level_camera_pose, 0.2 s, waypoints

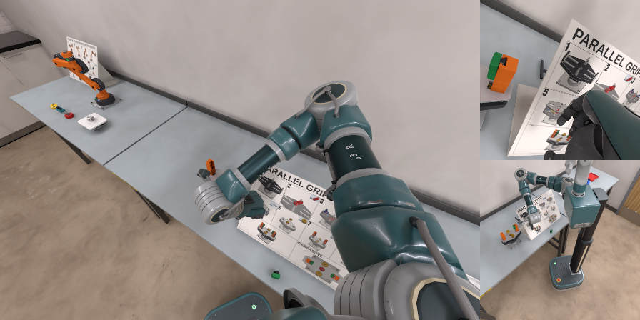R 20 552 249, -1 100 -1, 85 1 52, 25, tips 15 19 124, 15 75 126, 6 43 74, -10 40 66, -21 39 60. Base. Camera 1514, 0 76 65, 100 0 0
R505638312499600499585501552025t500500500i500500500m500500500r500500500l500500500 B500500500

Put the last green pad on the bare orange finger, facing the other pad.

R512644299499600498596501527025
